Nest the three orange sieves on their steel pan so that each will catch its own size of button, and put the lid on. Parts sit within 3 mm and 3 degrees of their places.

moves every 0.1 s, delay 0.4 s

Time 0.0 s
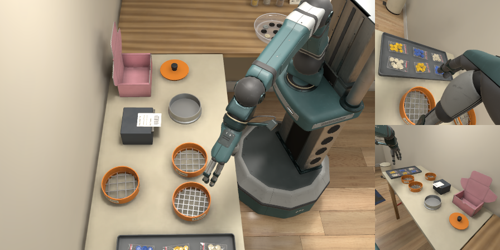C554 R528720376500600500440500420096t515488623i521606624m504606625e596660472

hold
B505500504
B519500512
B534501522
B541501528
R500501499 B537501525
B525500516
R501499501
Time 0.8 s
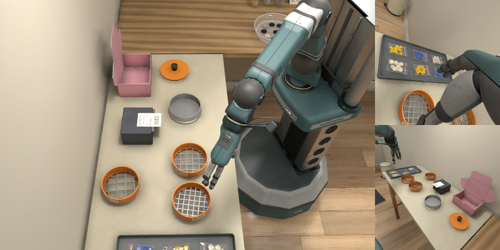C554 R527720372500600500442500419096t515488623i521606624m504606625e593660470

hold
hold
hold
hold
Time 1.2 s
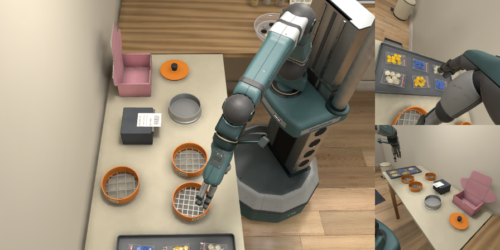C554 R522721360500600500447500415096t515488623i521606624m504606625e582660462

hold
hold
Rt500498499i500503498m500501499
Rt500491496i500511495m500507497
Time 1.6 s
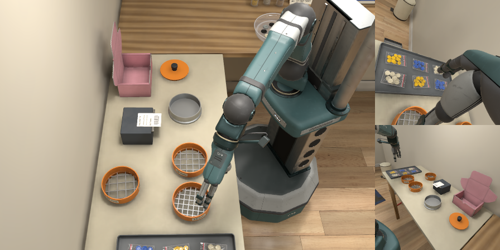C554 R522720361500600500447500415096t515488623i521606624m504606625e582660462

Rt500483491i500519489m500514491
Rt501480486i500521485m500519487
Rt501484487i500516487m500513489
Rt499491491i500510490m500511491
Rt498497496i500504495
Rt499499498
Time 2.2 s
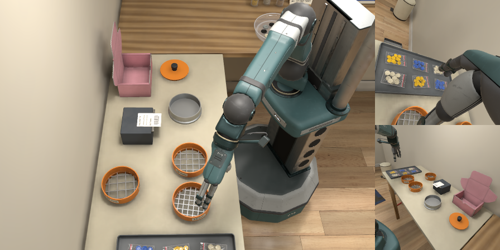C554 R522720361500600500447500415096t515480619i521613621m504613622e582660462

Rt500502502i500497502m500499501
R498504502t501503502i500496503m500498501
R495509505500501500500t501502502i500498502m500498502
R489518509500503500500t500504503i500497502m500498501
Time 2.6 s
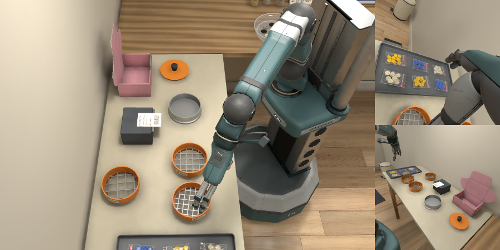C554 R522720361500600500447500415096t515464607i521630608m504629609e582660462

R484527513500504500500t500500501i500501500m500499501
R479536517500505500500t500502502i500497502m500499501
R476541520500506500500t500499499i500501499m500501500
R478540519500505500500t500499499
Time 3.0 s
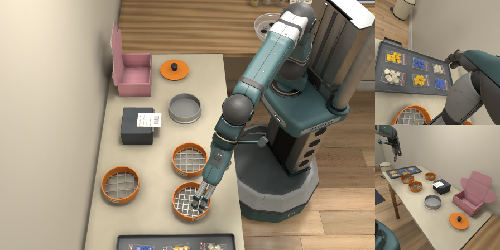C554 R522722362500600500446500416096t515466608i521626610m504628610e582660462

R482536516500504500500
R487528511500503500500
R492518506
R497509503
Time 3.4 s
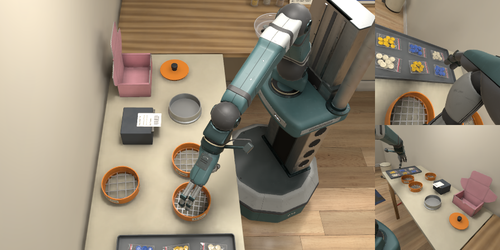C554 R513737369500600500440500420096t515468610i521625611m504627611e578661462

R499503501
hold
hold
R500503500
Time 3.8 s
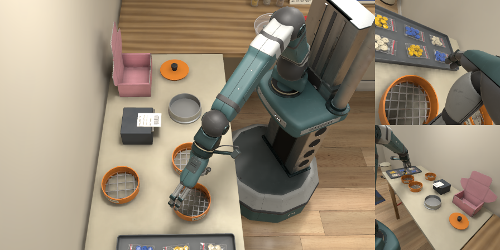C554 R508749373500600500437500423096t515467609i521627609m504628611e575663461

R501509500
R501519499
R501527499
R501531499
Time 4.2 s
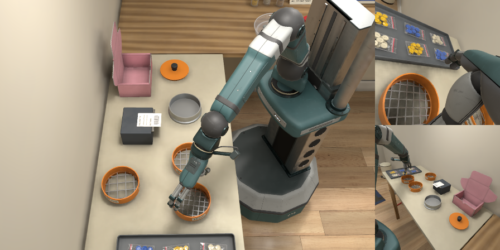C554 R507750373500600500437500423096t515467609i521627609m504628611e574663461

R500529500
R500521500
R500513501
R500506500
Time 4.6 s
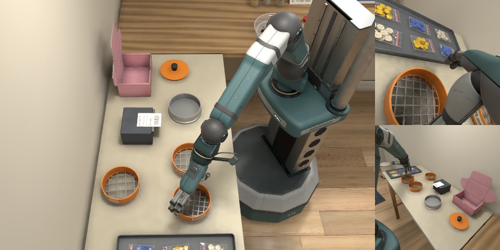C554 R508760373500600500437500423096t515467609i521627609m504628611e573665458

hold
hold
hold
Rt500506506i500489509m500488509
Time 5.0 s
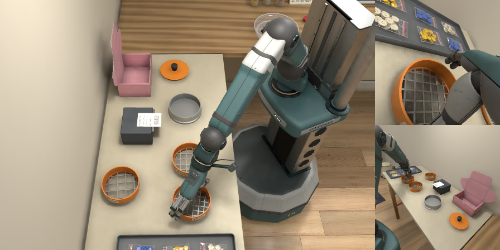C554 R508768373500600500437500423096t515467609i521627609m504628611e570668455

Rt500511509
Rt500511508i500488509m500488509
Rt500508504
Rt500495497i500499500m500495503
Rt500497497i500495502m500499499
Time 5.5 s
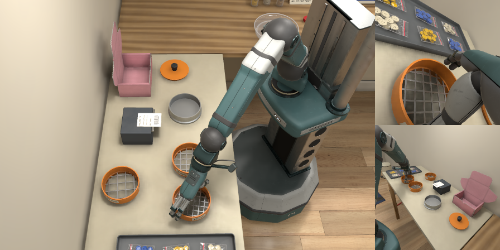C554 R508768373500600500437500423096t515470612i521622614m504623615e570668455

Rt500503500i500492503m500498499
Rt500510504i500488505m500495501
Rt500510505i500489504
Rt500510505i499488505m500494503
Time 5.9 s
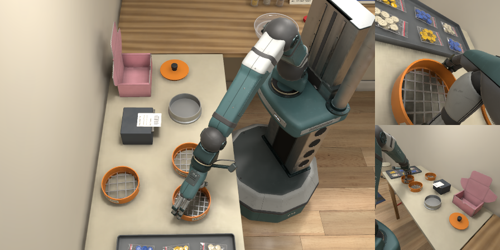C554 R508768373500600500437500423096t515473615i521616618m504614621e570668455

Ri499487505m500494502
hold
Ri499486505
R500498501
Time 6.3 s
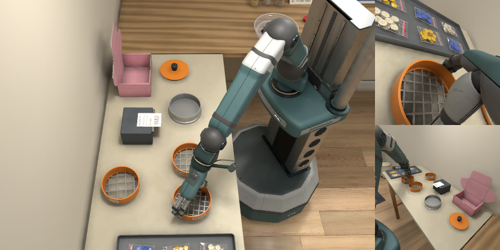C554 R508768373500600500437500423096t515477617i522613620m504612621e570668455

R500493501
R500482501
R500468501t498508502
R499459508500501500500
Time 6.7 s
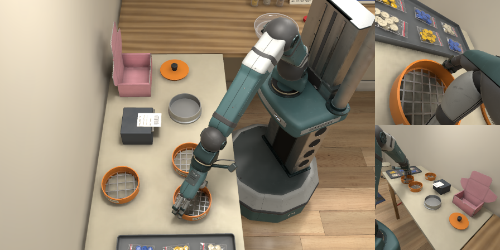C554 R508768373500600500437500423096t516477617i521613621m504611622e570668455

R498455519500503500500
R498461532500504500500
R497475544500506500500
R496488552500508500500
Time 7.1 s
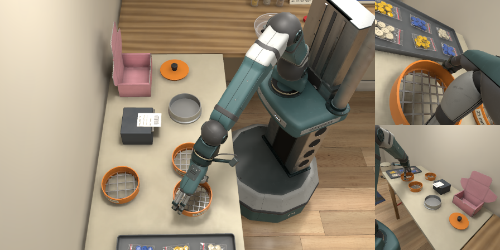C554 R508758373500600500437500423096t516478617i521613621m504611622e572665458

R496496555500508500500
R496499556501509500500t497506502m501494501
R495500557501510499500
R494501558501510499500
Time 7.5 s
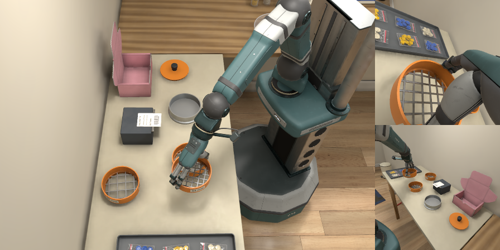C554 R507744389500600499431499428096t516478617i521613620m504611622e579658470

R494501558501511500500
R495500558500511500500
R495500558501512500500
R494500559501513500500
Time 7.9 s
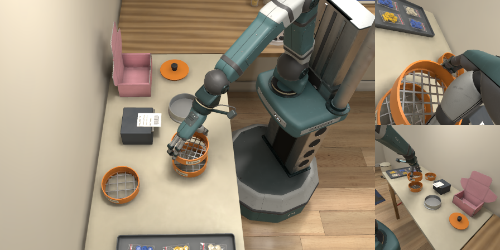C554 R505743413500600500421500438096t515478617i521613621m504611622e587653482

R494500558501513500500
R495501559501514500500
R495504559501514500500
R495509554501513500500
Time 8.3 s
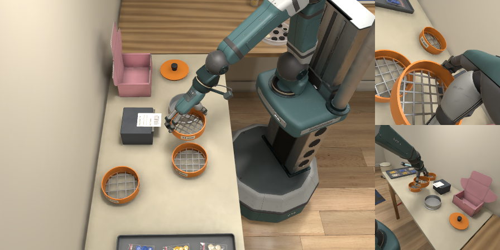C554 R503743436500600499412500453096t515478617i521613621m504611622e595651491

R495517545501511500500
R496520532501508500500t498505502i499484505
R498517518
R499511508
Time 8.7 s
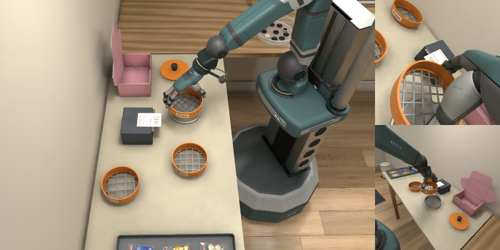C554 R502744460500600499404500472096t515478617i521613621m504611622e602651495

hold
hold
R500500501
hold
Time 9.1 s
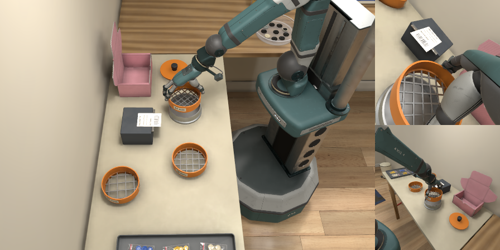C554 R501752471500600500402500481096t514476617i521612621m504610622e601651494

R501503500499501500500t500506501m501495501
R503509500498502500500
R503512500498503500500
R501511500498503500500
R500510500498503500500
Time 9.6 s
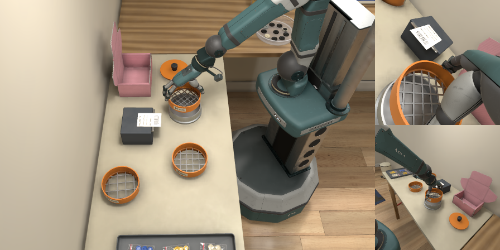C554 R500752471500600500402500481096t514476617i521612621m504610622e600651494

R500510501
R500509501
R500507500
R500506499
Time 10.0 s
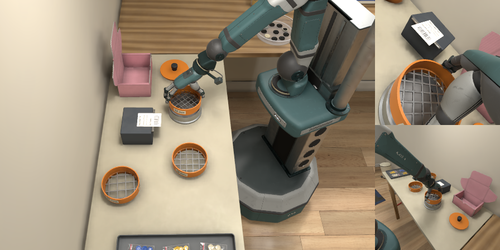C554 R501757471500600497401499485096t516479617i522613620m504611622e598651494

hold
hold
hold
Rt500501501i499492503m501497501
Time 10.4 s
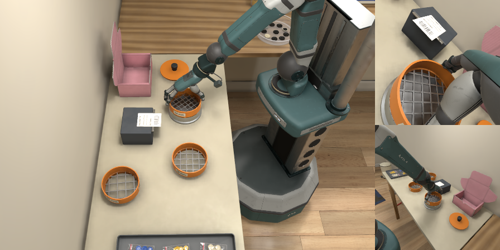C554 R501761471500600496401499486096t516479617i522613620m504611622e595651493

R500501500t500499500i500499500m500499500
R500500500t500498499i500502499m500502499
Rt500497498i500504497m500504497
R500499500t501492495i500511491m500512491
R500498500t498488489i500514488m500514489
R500493500t498491491i500509492m500511492
R500488499t499498496i499503497
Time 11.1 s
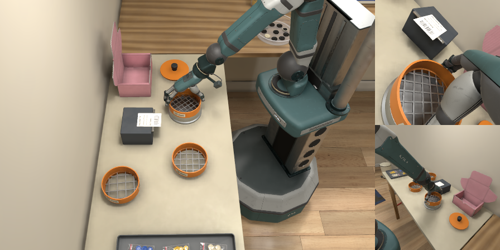C554 R501761471500600496401500486096t516477617i522615619m504613622e595651493

R501480492500497500500t500502501
R501475482501494500500i500499501
R502480467501490500500
R503488453500487500500
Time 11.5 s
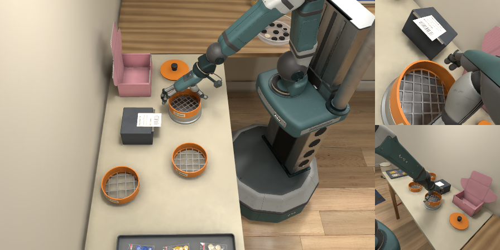C554 R501760471500600496401499486096t515465608i522628609m504626611e596651493

R504494446500486500500
R505498445501485500500
R505500444501485500500
R505501443500486500500
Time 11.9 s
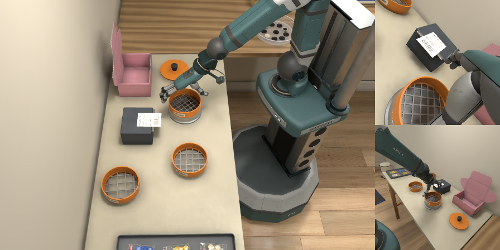C554 R502751464500600497403499477096t515467609i521627609m504628611e600651494

R506502443500487500500
R506503445500488500500
R505507451500489500500
R505511460500491501500
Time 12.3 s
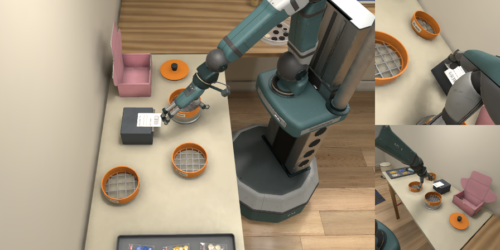C554 R503749441500600499410500457096t515467609i522627610m504628611e595651491

R504513474
R503511487499498500500
R502506495
hold
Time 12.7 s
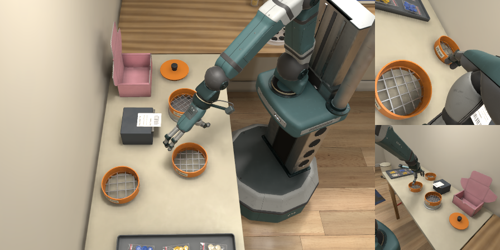C554 R505750419501600501419501441096t515467609i522627610m504628611e587653484

hold
hold
R500504500
R500508500
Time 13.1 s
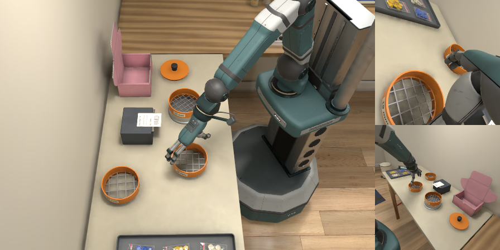C554 R506755412500600500422500437096t515467609i522627610m504628611e584654480

R500514500
R500519500
R499522500
R500522500
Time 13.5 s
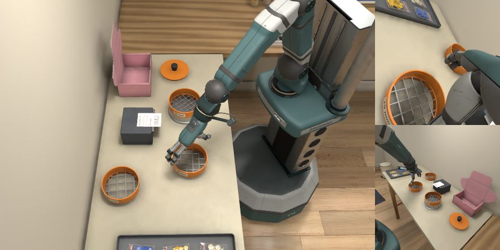C554 R506756412500600500422500437096t515467609i522627610m504628611e584654479

R500516500
R500509500
R500504500
hold
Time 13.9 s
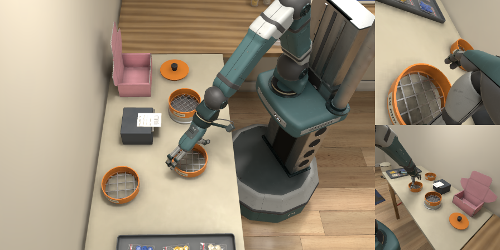C554 R506764412500600500422500437096t515467609i522627610m504628611e580656477

R500500500
hold
Rt500502503i500494505m500494505
Rt500510508i500488509m500488509
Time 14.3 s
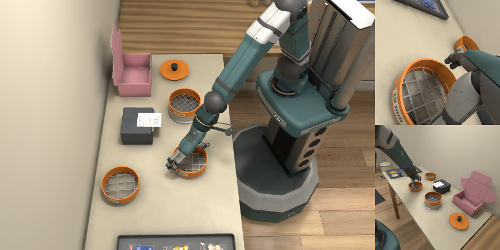C554 R506768412500600500422500437096t515467609i522627610m504628611e577657475

Rt500511508i500488509m500488509
Rt500510506i500489507m500489507
Rt500500501i499500500m500495503
Rt500495496i499497501m500500499
Rt500500499i500494502m500500499
Rt500506502i500491504m500497500
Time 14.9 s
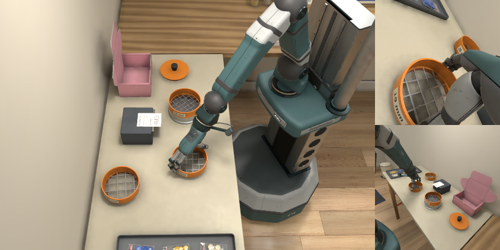C554 R506768412500600500422500437096t515474615i522617618m504616619e577657474

Rt500509505i500491503m500496501
Rt500509504i499491503m500495501
Rt500510504i499488505m500494503
Rm500493503
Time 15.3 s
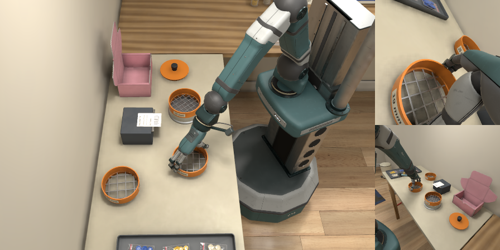C554 R506768412500600500422500437096t515472613i521614619m504614620e577657474

Ri500487506
R500500500t498507502i500486505
R500496501
R500490501
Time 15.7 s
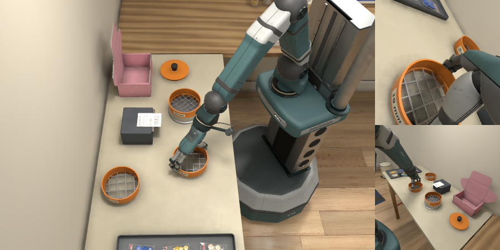C554 R506768412500600500422500437096t516478617i521613620m504612621e578657475

R500478501t498506502i499487504
R500467502
R499459509500502500500
R498457519500504500500
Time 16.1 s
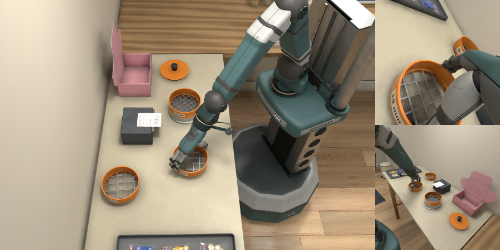C554 R506767412500600500422500437096t516478617i522614620m504611622e578657475

R497465532500506500500
R497477543500508500500
R496489549500510500500t499505502i499486505m501494502
R495497552500511500500
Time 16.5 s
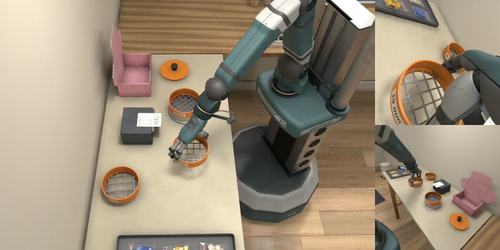C554 R506752415500600500421500439096t515478617i521613620m504611622e585654481

R495500554501512499500
R495501555501513499500
R495501555501513500500
R495501554501513500500
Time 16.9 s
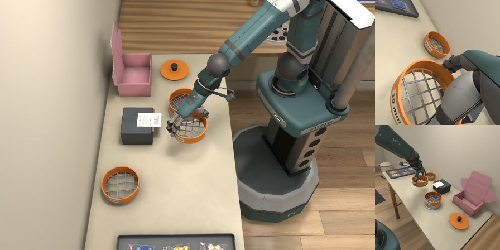C554 R505743433499600499414499450096t515477617i521613620m504611623e595651490

R495502549501512500500
R496503541501510500500
R497503529501507500500
R498504519500505500500t498505501i499485504
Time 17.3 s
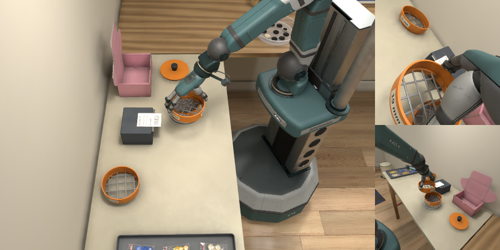C554 R503743455500600499406500467096t516477617i521613621m504611623e602651495

R499503510
Ri499487504
hold
hold
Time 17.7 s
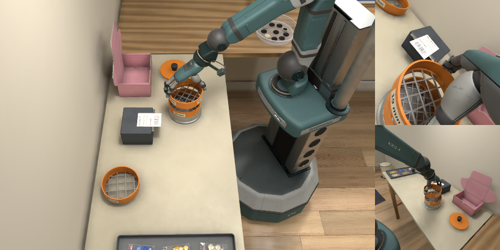C554 R502744469500600500402500480096t516477617i521613621m504611623e605651495

R499505502
R499511502
R499513501500500500500
R499511501i499485505m501493501
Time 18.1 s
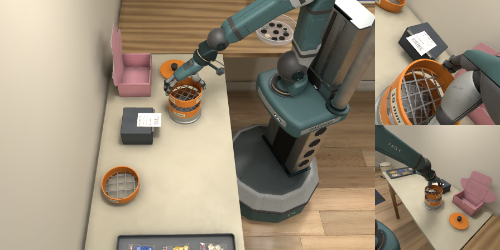C554 R502745471500600500402500481096t516478617i521613620m504611623e606651495

R500509500
R500509500
R500508500
R500507500
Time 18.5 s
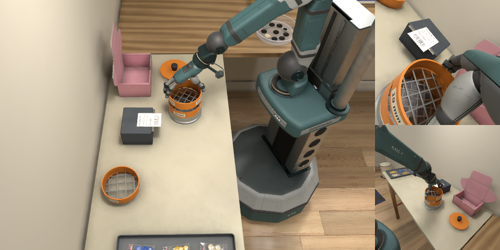C554 R501749472500600500402500481096t516478617i521613620m504611623e603651495

hold
hold
hold
R501502500
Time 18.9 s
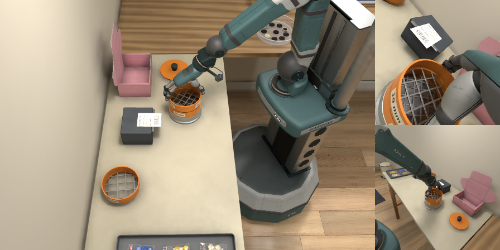C554 R501753472500600500402500481096t516478617i522613620m505611623e600651494

R502501499
hold
Ri499484505
hold
hold
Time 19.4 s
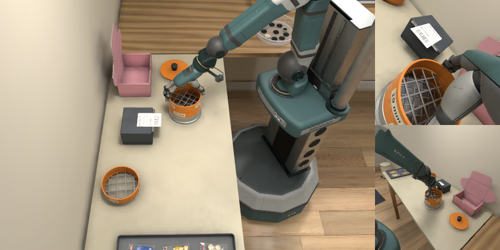C554 R501753472499600500402499481096t516478617i522613620m505611623e600651494

hold
Rt500502501i499492503m500496501
R500500500t500501500i500500501m500500501
Rt500498499i500502499m500502499
R500499500t499496497i500503497m500504497
R500499500t500491495i500509492m500508493
R500497500t498488488i500513488m500513489
R500493500t499493494i500509492m500511491
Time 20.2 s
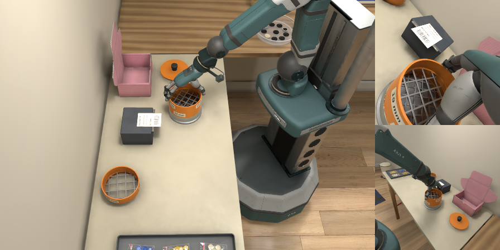C554 R502753471499600500402499481096t517478617i522616619m504613623e601651494

R499488499i499503497
R495480491500498500500
R489475482500495500500
R480480469500493500500
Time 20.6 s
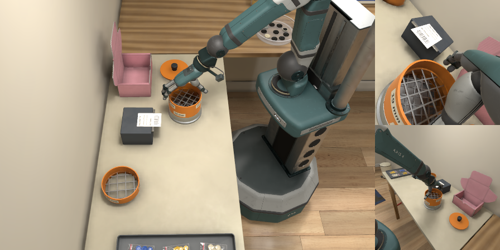C554 R502752471500600500402500481096t515466609i522626610m504623614e601651494

R473489458500492500500
R470496453500491500500
R471499452500491500500
R471501451499492500500
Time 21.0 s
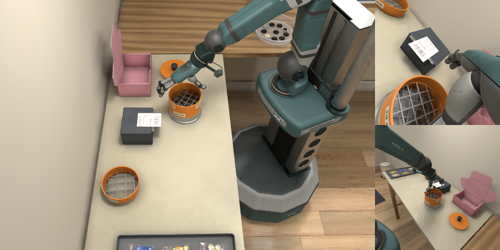C554 R498743466500600500403500476096t515466609i521627609m504627611e603651495

R470503451499493500500
R471504451499494501500
R471505451499494501500
R471506452499494501500
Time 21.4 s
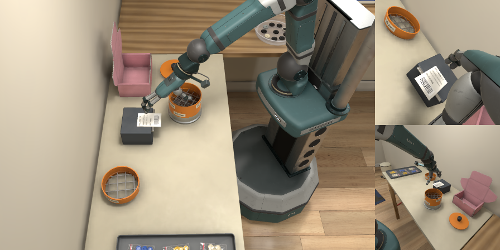C554 R485741446500600501407501464096t515466609i521627609m504627611e588652490

R471508452499495501500
R471508452499495501500
R471509452500495500500
R471510453500496500500
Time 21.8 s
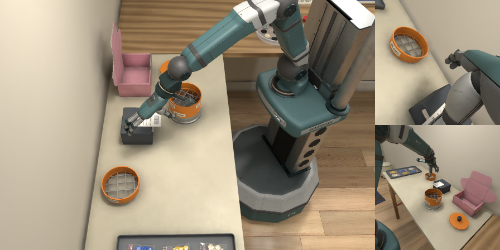C554 R473743426501600501411501455096t515466609i521627609m504627611e572658480

R471511454499496501500
R474513459499497501500
R479515467499498501500
R487515479499498501500
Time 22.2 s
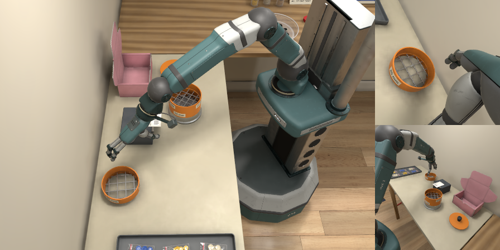C554 R460747405501600501414501448096t515466609i521627609m504627611e557669468

R494512490
R498506496
hold
R500500500
